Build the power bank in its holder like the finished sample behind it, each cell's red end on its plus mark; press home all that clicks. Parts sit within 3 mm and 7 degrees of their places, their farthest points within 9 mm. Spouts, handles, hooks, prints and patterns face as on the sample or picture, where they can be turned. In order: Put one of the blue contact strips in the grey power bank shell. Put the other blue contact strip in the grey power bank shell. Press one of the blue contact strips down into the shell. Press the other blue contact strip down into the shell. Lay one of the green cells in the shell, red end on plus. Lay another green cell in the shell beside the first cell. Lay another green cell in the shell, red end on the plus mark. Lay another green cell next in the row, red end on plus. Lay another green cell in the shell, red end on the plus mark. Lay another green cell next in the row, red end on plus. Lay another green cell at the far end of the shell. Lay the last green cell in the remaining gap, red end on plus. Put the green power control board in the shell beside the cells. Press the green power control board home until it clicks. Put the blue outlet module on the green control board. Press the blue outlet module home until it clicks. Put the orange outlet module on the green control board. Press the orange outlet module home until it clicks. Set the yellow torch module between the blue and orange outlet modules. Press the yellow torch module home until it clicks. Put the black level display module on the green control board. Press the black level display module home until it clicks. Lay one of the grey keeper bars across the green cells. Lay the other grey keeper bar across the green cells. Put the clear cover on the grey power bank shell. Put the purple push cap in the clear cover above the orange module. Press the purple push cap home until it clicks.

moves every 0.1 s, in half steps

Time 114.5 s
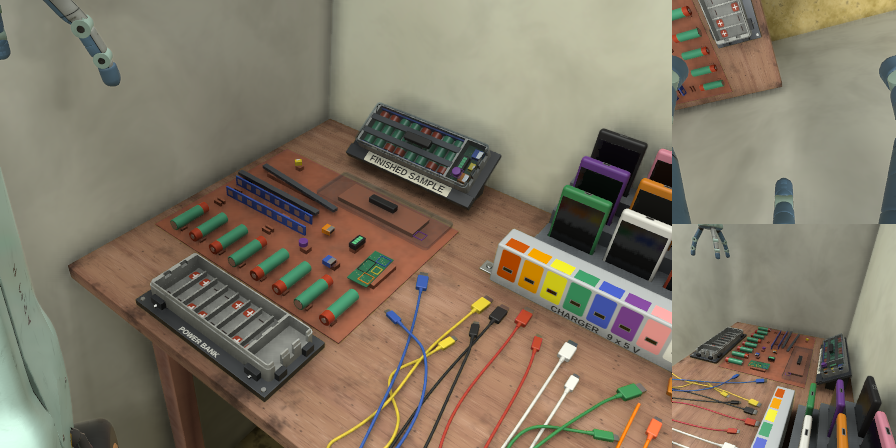C541 R424577383500600500401500486142t500418647i571541647m429541647e453520301

Rt500501500i499500500m501500500
R506506506500508500500t500512500i490494500m510494500
R515514514500518500500
R528528527500536500500t500510499i491495499m509495499
R541542540500556500500t500507499i491495499m509495499
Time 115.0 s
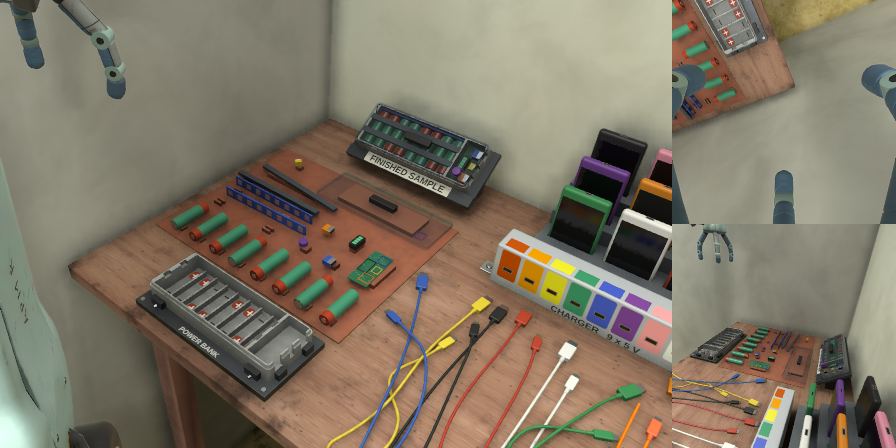C541 R428580386500600500400500501123t500430647i560535647m440535647e452520303

R554552550500572500500t500506500i490495500m510495500
R561560557501582498500t500505500i490494500m510494500
R564562561501586498500t500506500i489494500m511494500
R565564562501586498500t500507500i490494500m510494500
R565562559501584498500t500508500i490494500m510494500
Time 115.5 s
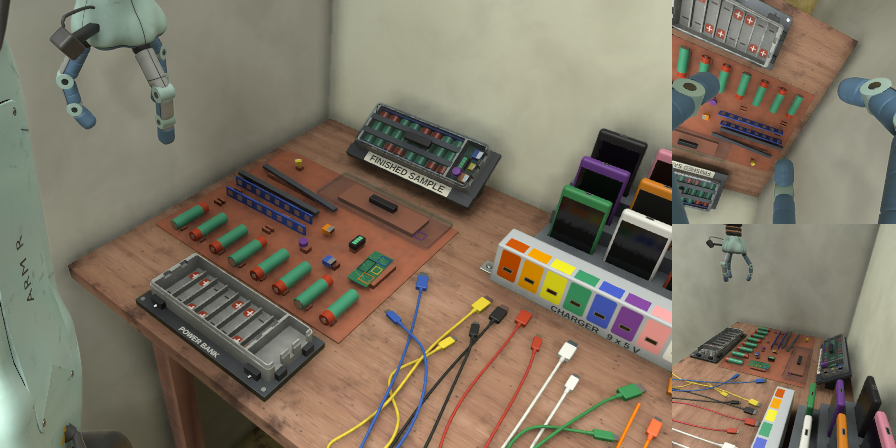C541 R444596401500600499428500570093t500440646i545526647m455526647e450523316

R565562559501586498500t500508500i490494500m510494500
R564564561501588498500t500509500i490494500m510494500
R564564561503586499500t500509500i490494500m510494500
R564562561503584499500t500511500i490494500m510494500
R565564562501586498500t500512500i490494500m510494500
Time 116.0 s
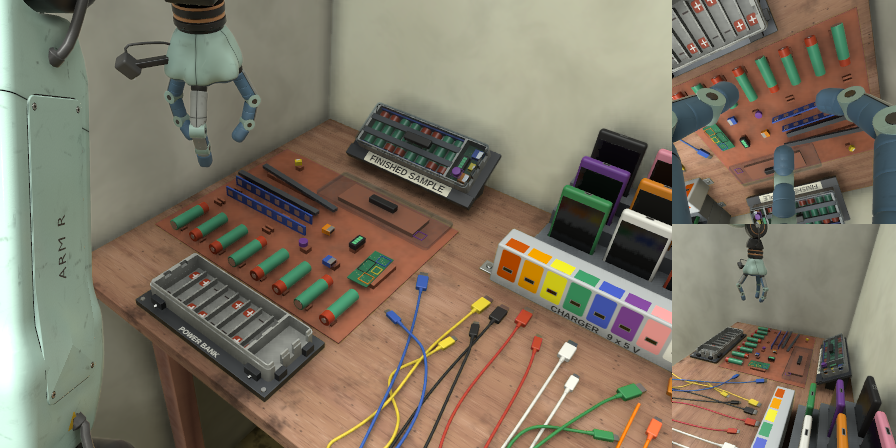C541 R461614418500600499502501600062t500454647i531518647m469518647e453530334

R560560559501582498500t500512500i489494500m511494500
R555554551503576499500t500512500i489494500m511494500
R546544540503560499500t500512500i489494500m511494500
R531530529501542498500t500512500i495497500m505497500
R516516517501522498500t500512500i496497500m504497500
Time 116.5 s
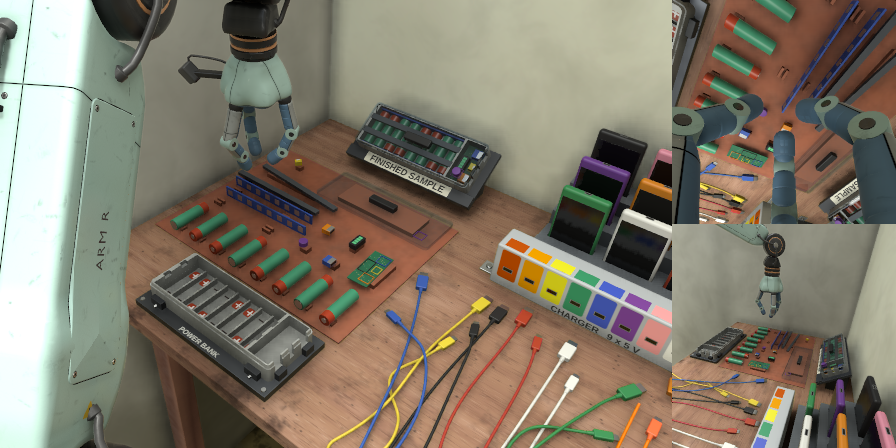C541 R475628431500600499562501579025t500475647i516509647m484509647e459539349

Rt500504500i498498499m502498499
R500500500502502501500t500505497i490494495m510494495
Rt500505500i499500500m501500500
Rt500507498i493496497m507496497
Rt500512495i486492492m514492492
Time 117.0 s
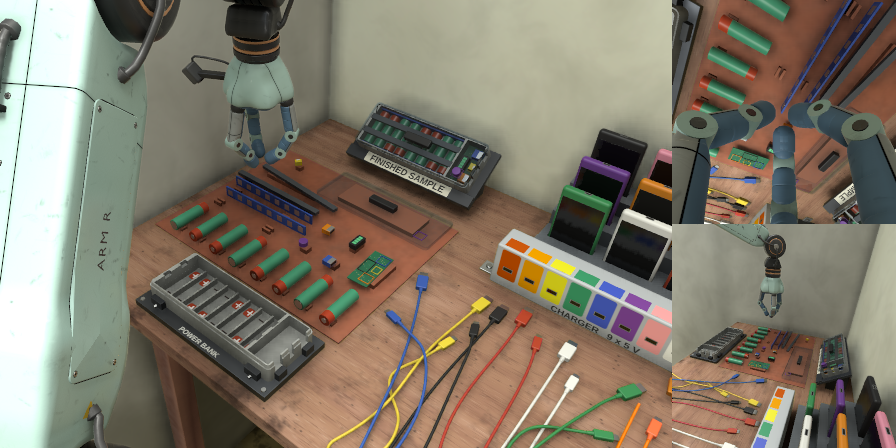C541 R476628431500600500563500577011t500484646i511506645m489506645e459540350

R499510506t500499501i502501501m498501501
R500526514500498500500t500497503i507504504m493504504
R500548526500496500500
R500568538501494498500i504503502m496503502
R499570539
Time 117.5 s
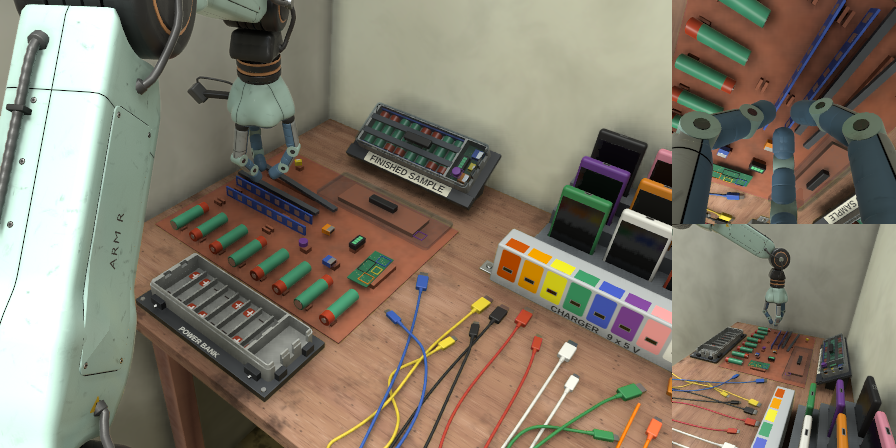C541 R476640438500600500561500579015t500484647i513507647m487507647e460546356

R498554529500496500500
R499530516
R501512506
hold
hold
R500502500
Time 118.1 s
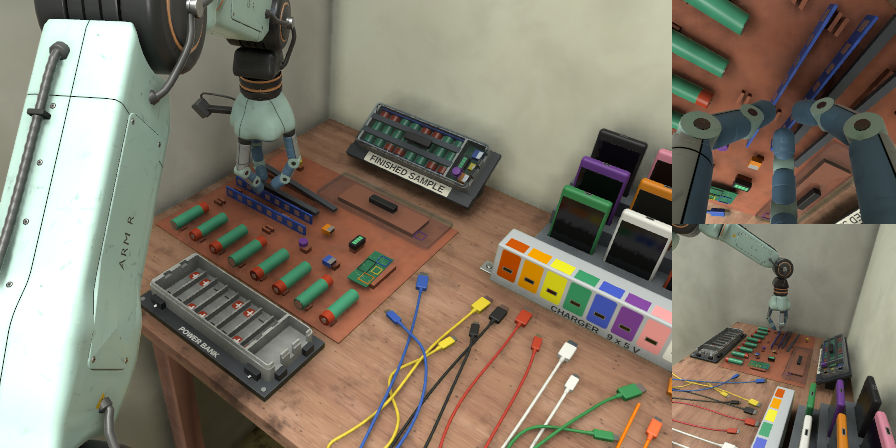C541 R475645441500600500560500580015t500484647i514508647m486508647e461551361

R500510500
R498522499
R499536502
R499544502
R499538502
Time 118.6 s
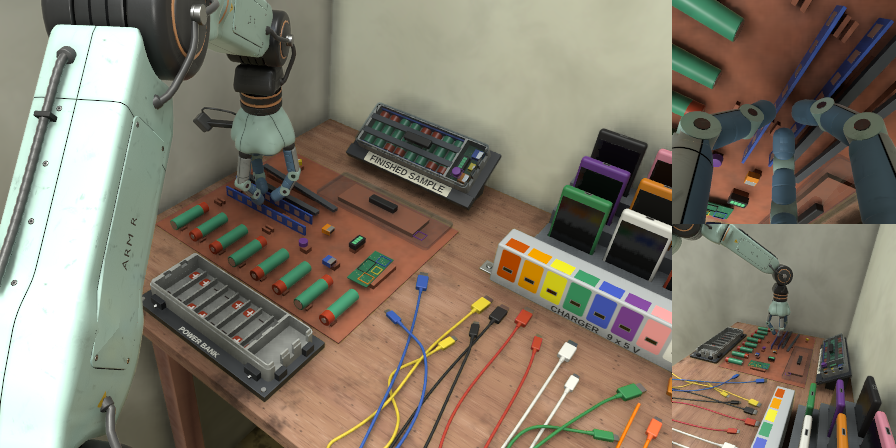C541 R475653441500600500560500580015t500484647i514508647m486508647e461553363

R500528500
R500514500501500498500
hold
hold
R500500500
Rt500506500i495497500m505497500
